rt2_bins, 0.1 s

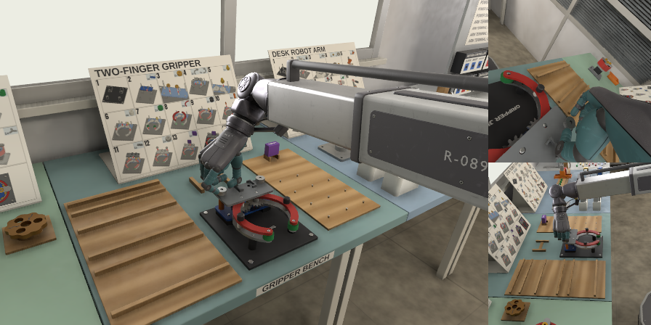R 688 89 65, 1 0 -100, -27 96 0, 10, tips 18 27 104, 18 69 105, 6 36 87, -8 31 78, -18 32 70. Base. Camera 83 401 510, 75 -45 -48, -49 -87 5

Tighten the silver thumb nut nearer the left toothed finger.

0 128 128 128 128 128 166 226 128 128 128 128 128 128 128 128 128 128 128 128 128 128 128 128 128 128
